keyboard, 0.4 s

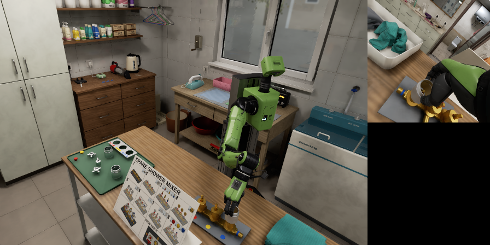R 242 808 736, -2 100 -1, -64 -2 -77, 43, tips 15 17 124, 24 74 125, 6 74 125, -11 43 56. Base. Camera 1775, 2 47 88, 100 -3 0

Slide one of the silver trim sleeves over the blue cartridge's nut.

> a1 f7 w1 x15
